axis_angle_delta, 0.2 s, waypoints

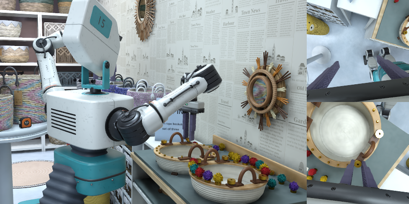R 498 -104 909, 0 0 -100, 3 100 0, 24. L 327 296 1156, 0 0 -100, 0 -100 0, 128. Base. Camera -646 -1027 1274, 70 70 -14, 71 -70 2

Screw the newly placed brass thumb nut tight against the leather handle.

right position: 0.0 0.0 0.0; rotation: 0.00 0.00 -1.00 13.0; gripper: 0.0
base: 0.0 0.0 0.0
